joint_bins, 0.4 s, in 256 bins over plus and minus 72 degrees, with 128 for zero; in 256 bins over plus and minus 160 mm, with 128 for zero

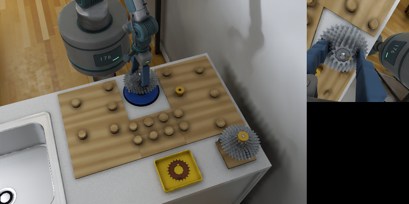R joints -10 18 127 -10 43 -75, 408 35 119, -11 -14 -98, -99 -3 12, 74. Torso joints 261. Base. Camera 1186 -298 1160, -48 26 -84, 47 88 0

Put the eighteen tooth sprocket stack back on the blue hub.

128 128 128 128 128 128 252 128 128 128 128
